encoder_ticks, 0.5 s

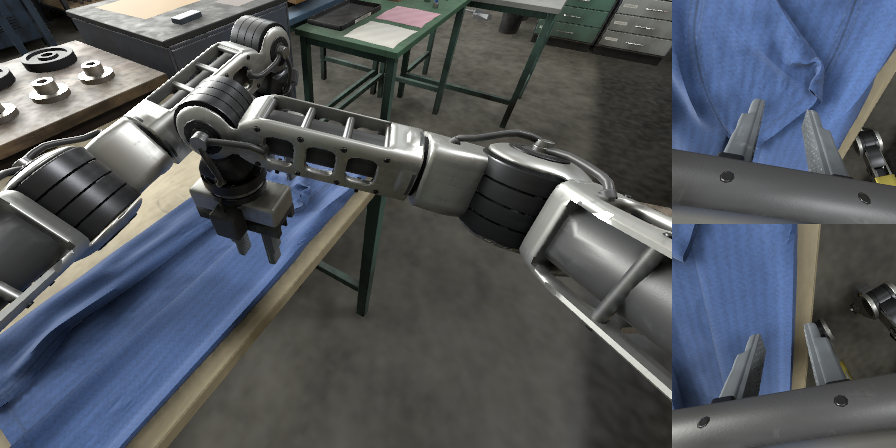R joints 72 -7 -78 77 -110 100 100, 394 112 887, 0 -1 -100, -33 -94 1, 38. L joints 69 7 -51 53 -130 102 4, 579 101 888, 2 1 -100, -50 -87 -1, 37. Torso joints 386. Base. Head 0 49. Camera 118 0 1257, 66 0 -75, 0 -100 0
2870,1965,1163,2925,791,3184,3188,38,2832,2132,1463,2653,573,3211,2090,37,386,0,0,2048,2048,2602

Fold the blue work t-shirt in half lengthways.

2870,1966,1162,2926,791,3184,3189,38,2832,2132,1462,2653,572,3212,2091,37,386,0,0,2251,2048,2602
